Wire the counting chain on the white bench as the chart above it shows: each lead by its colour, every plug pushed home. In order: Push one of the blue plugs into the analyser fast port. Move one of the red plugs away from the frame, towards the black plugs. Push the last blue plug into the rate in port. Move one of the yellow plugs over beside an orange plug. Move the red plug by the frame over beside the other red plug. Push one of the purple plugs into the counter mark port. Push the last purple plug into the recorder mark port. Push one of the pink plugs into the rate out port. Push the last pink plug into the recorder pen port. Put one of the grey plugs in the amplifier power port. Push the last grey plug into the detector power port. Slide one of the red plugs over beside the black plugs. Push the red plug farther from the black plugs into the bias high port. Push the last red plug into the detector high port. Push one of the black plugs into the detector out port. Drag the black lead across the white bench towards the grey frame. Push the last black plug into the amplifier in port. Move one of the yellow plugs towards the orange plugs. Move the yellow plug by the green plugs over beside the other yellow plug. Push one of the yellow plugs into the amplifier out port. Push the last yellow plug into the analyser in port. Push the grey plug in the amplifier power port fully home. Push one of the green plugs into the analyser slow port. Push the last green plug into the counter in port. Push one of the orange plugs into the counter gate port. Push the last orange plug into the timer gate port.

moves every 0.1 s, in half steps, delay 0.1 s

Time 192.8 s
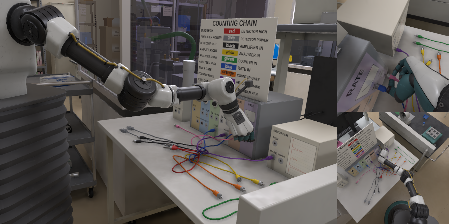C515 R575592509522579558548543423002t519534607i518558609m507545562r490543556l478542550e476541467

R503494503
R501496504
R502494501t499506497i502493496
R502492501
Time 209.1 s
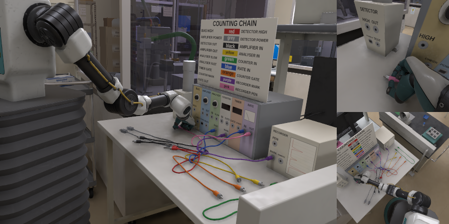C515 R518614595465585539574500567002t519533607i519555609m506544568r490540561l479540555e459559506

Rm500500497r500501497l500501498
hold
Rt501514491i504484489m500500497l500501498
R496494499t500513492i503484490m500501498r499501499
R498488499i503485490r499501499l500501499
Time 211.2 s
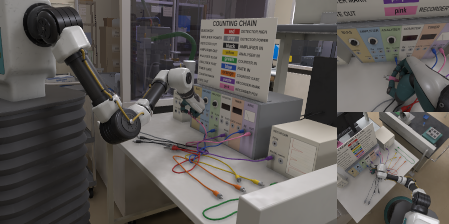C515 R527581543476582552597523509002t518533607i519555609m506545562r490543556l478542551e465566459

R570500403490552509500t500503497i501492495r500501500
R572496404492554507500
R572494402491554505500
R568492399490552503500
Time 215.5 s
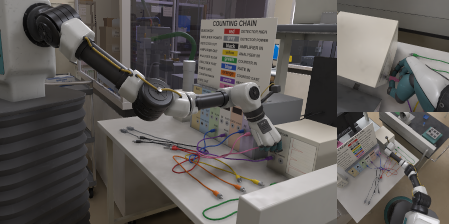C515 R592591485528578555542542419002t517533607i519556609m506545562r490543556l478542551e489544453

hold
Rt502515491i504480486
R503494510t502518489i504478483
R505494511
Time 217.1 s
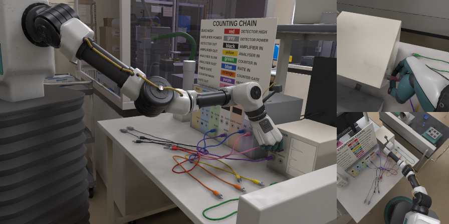C515 R593591486528579555541542419001t516534606i518556609m506545562r490543556l478542551e490543459

R496496499500500500500t503514492i504482489
R496496499t501505498i501493497
R496496501t499499500i500501500
Rt499497500i499503500
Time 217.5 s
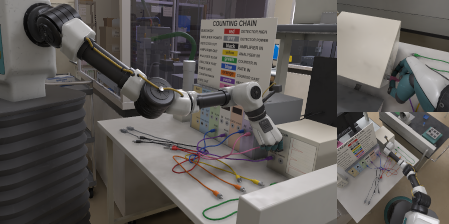C515 R593591486528579555541542419002t516534607i518557609m506545562r490543556l478542551e490543457

Rt500495500i500505500
Rt500491501i499510499m500499505r500498503l500498504
Rt501493501m500498507r500499503l500499503
Rt501499500i499504499m500499508r500498506l501498506
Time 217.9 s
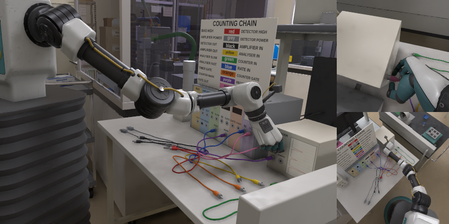C515 R593591486528579555541542419013t515526607i518565609m506544565r490542557l478541553e490543457

Rt502503499m500500506r500499503l501499503
Rt501503499m500500505l500500503
Rr500500502l500500502
hold
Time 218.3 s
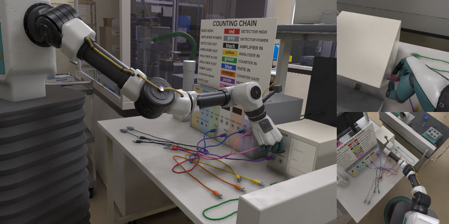C515 R593591486528579555541542419012t517528606i517567608m506543573r490541561l478540557e490543457

Rr500500502l500500502
Rr500500502
Rr500500502l501500501
hold
R495494497r500499501
R492490494r500499501
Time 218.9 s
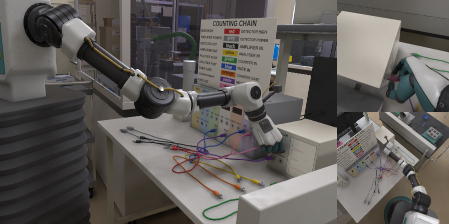C515 R593591486528579555541542419012t517528606i517567608m506543574r490541565l479540559e490543457

R489482482
R483474472501502498500t500499500
R474464462
R464462461499498496500t500495500i500504499
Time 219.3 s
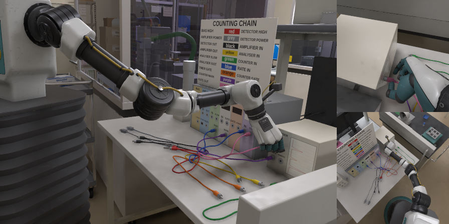C515 R592588483529579555541542419012t517528606i517567608m506543574r490540566l479540559e489543450

R449464475493488496500
R437478499487478498500i500503500
R429492527483466499500
R426504546480456497500
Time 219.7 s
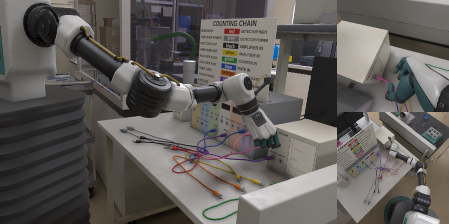C515 R583583478527580553548537420018t517523606i517570607m506543574r490540566l479540559e487533430

R424510562484448496500
R423510570488444495500
R420506575493442496500
R417502580497442497500
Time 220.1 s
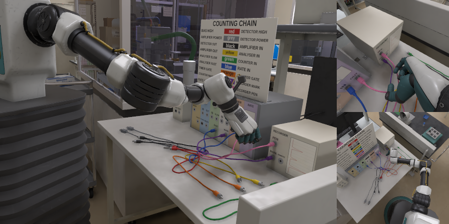C515 R567585489512586550573527437019t517523606i517571608m506543574r490540566l479540559e485528423

R415498581499442496500
R408498579500442494500
R405500574502444491500
R401508566504446491500
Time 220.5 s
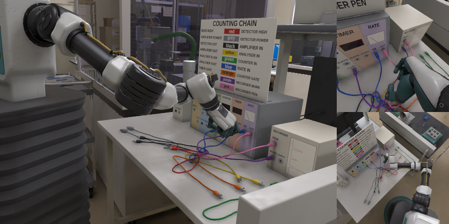C515 R549585505495587550593522471019t517523606i517571608m506543574r490540566l479540559e483530421

R400518558506446492500
R397532549508446491500
R400546537510450491500
R405554530512454490500
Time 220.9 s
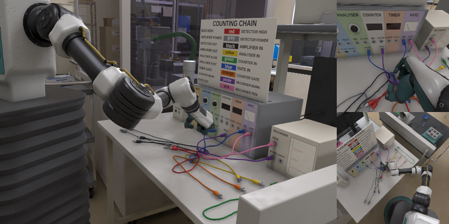C515 R528589517482586548598516509019t517523606i517571608m506543574r490540566l479540559e475540419

R415554523511462488500
R428550517509470489500
R447538511506480492500
R466524506505488494500
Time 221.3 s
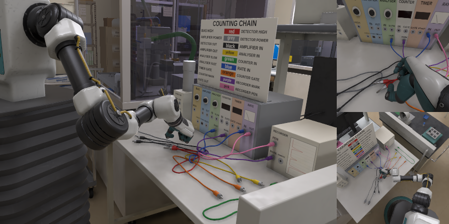C515 R511600522475584548593507536019t517523606i517571608m506543574r490540566l479540559e459554420

R482512503503494497500
hold
hold
hold
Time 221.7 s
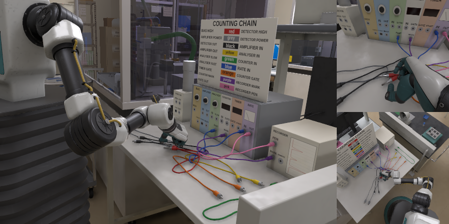C515 R506604522475584548591503542019t517523606i517571608m506543574r490540566l479540559e454557420

hold
hold
hold
R501498504
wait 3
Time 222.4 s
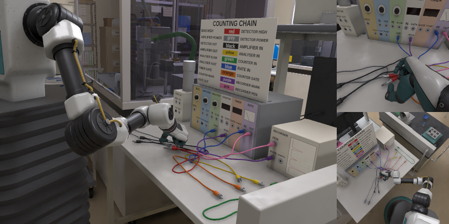C515 R507604523475584549591504542019t517523606i517571608m506543574r490540566l479540559e454557420

R498498501 B500500501
B499502508
B498506522
B497510538
B496514551
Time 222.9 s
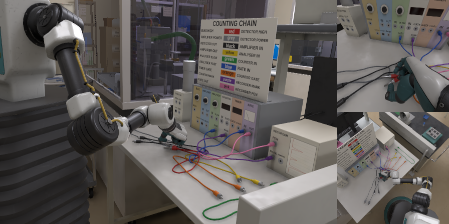C515 R505604526473584548590504544019t517523606i517571608m506543574r490540566l479540559e455557422

B494517562
B493519569
B493519571
B493519571
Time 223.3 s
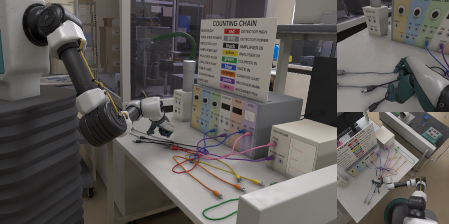C515 R489604549465584542581504559019t517523606i517571608m506543574r490540566l479540559e458557438

B494517565
B495515557
B496512545
B497508530
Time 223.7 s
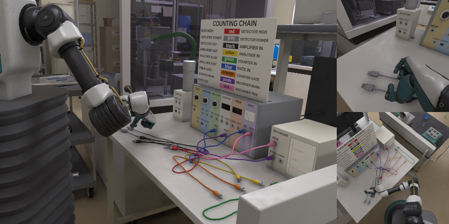C515 R468604570458584535568504574019t517523606i517571608m506543574r490540566l479540559e459557455

B499504514
hold
hold
hold
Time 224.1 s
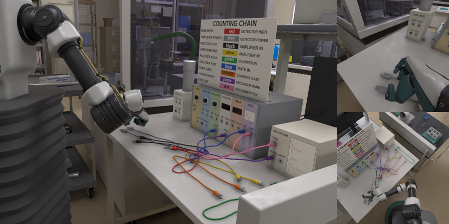C515 R461604575456584532563504577019t517523606i517571608m506543574r490540566l479540559e459557460

hold
hold
R497498503501500498500
R499498504503500497500
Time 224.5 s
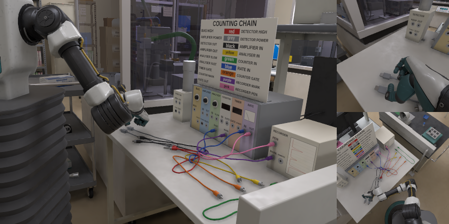C515 R461604575456584532563504577019t517523606i517571608m506543574r490540566l479540559e459557460

R500500506503498497500
R499500504503498497500
R497498503
hold
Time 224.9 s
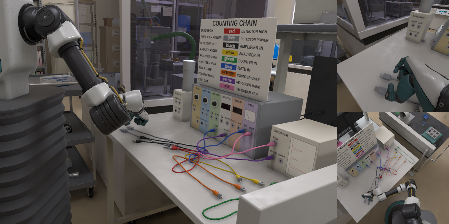C515 R461604576457584534563501578019t517523606i517571608m506543574r490540566l479540559e458558460

R499498502
hold
hold
hold
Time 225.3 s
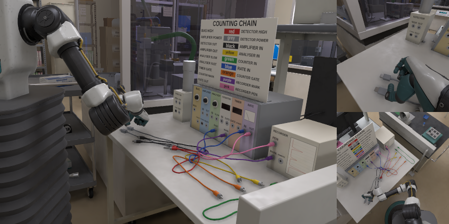C515 R461604576457584534563500578019t517523606i517571608m506543574r490540566l479540559e457558460

R491504511495500491500
R483510522489500482500
R473514535482498474500
R465518544477498469500
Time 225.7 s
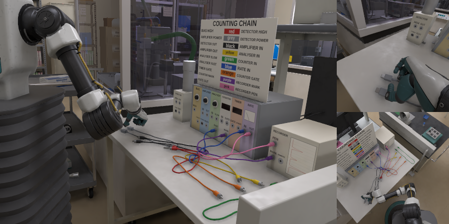C515 R460606579464588530563499578019t517523606i517571608m506543574r490540566l479540559e451564463

R461522547477498469500
R462524542477498471500
R475524528484498480500
R489522512491498490500
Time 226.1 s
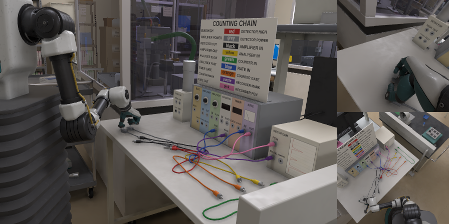C515 R453611587482597515561499579019t517523606i517571608m506543574r490540566l479540559e427577482

R507516494
R518506484
R524502481
R524498481
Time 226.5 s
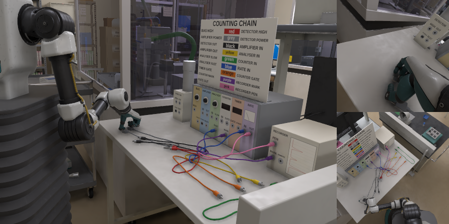C515 R455615585485598512561500579019t517523606i517571608m506543574r490540566l479540559e425577484

R522498483506500505500t499500500
R517500487510500514500
R510502491520498527500
R503502495528498538500
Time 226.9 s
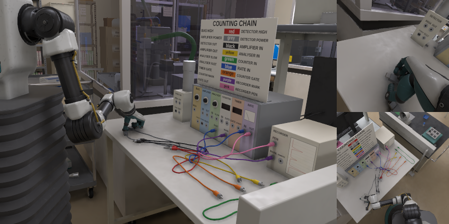C515 R459615583479596517561500579019t517523606i517571608m506543574r490540566l479540559e433575478

R499500498527500536500
R499500498521502529500t500504501i500495500
R498500499513502517500
Rt500504500i500495500
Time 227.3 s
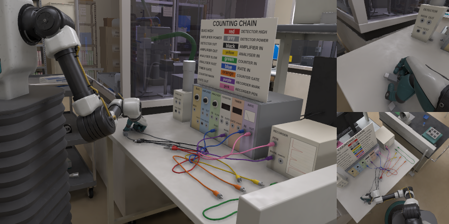C515 R459614582458585532561500579016t517525606i517568608m506543574r490540566l479540559e445569469

R497502503t500503500i501495500
Ri501495500
Rt500502500i501495500
Rt500503500i501495500
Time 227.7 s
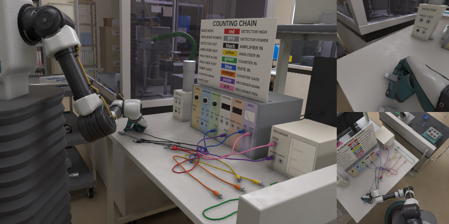C515 R459614583457584534561499579009t518529606i518562608m506543573r490540566l479540559e446568469

Rt500504500i500497500
Rt499500500i500499500
Rt500505497i501494496m500500499r500500499l500500499
Rt501511495i502488493m500500497r500500497l500500497
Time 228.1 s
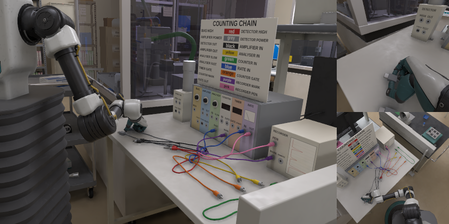C515 R459614583457584534561499579006t518530607i518560608m506543573r490540566l479540559e446568469

Rt501515493i503485491m500500497
Rm500500497r500500497
Rt501516492i504483491m500500497r500500497l501500498
Rm500500497l501501498
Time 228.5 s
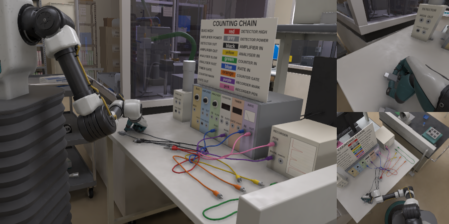C515 R459614583457584534561499579005t519531606i518560608m506543570r490540562l479540556e446568469

Rm500500497r500500497l500501498
Rm500500497r500500497l500500498
hold
Rt500516491m500500497r500501498l500501498
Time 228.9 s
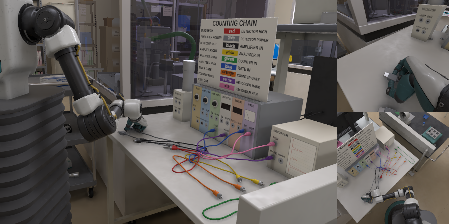C515 R459614583457584534561499579005t519531607i518559608m506543566r491540559l479540554e446568469

hold
hold
Rm500501499r499501499l500501498
hold
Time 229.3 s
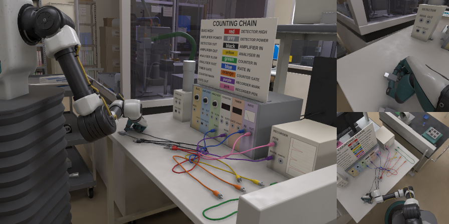C515 R459614583457584534561499579005t519531607i518559608m506543563r491541557l479541552e446568469

hold
R498498501t500514492i503485491m500501500r500501499
R498490501
R500472500t500512493i503487492r500502499
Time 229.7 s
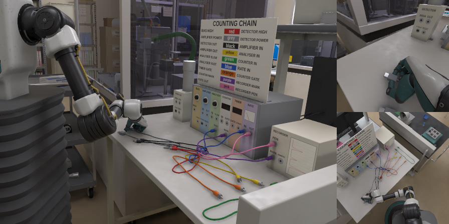C515 R459614583457584534561499579005t519532607i519560609m506545563r490542556l478542551e446568468

R504450499t499507496i500491495m500500499
R509428495t499505497i498493496
R513412494498502499500
R522406498497508497500t500506497i501491495
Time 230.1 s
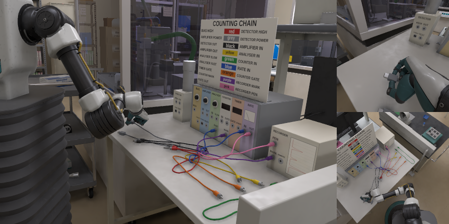C515 R461603582458584534561499579005t518532607i518560609m506545562r490543556l478542550e452564466

R534408501494516495500t500505497
R554418507492528494500t500506497i502490495m500500501
R572428510493538490500t500508496i502489494
R588442508495550489500t500509495i502488493
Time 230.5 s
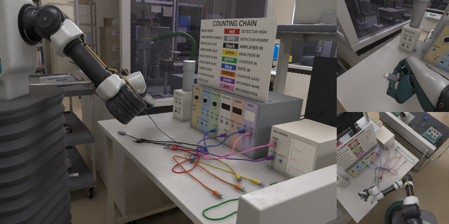C515 R470586582466587535572500569005t518532607i518560609m506545562r490543556l478542550e468551466

R598454501497558488500t501510495i503487493
R600474492499562490500t501511494i503486492
R597490484502562491500
R587508477503562497500
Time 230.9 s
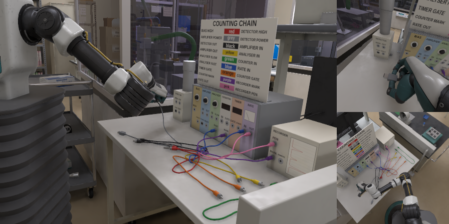C515 R490579582488589543593495536005t518532607i520560609m506545563r490543556l478542550e474546470

R580522473504564499500
R569534474506564500500
R562542476507564502500
R561548480507562502500
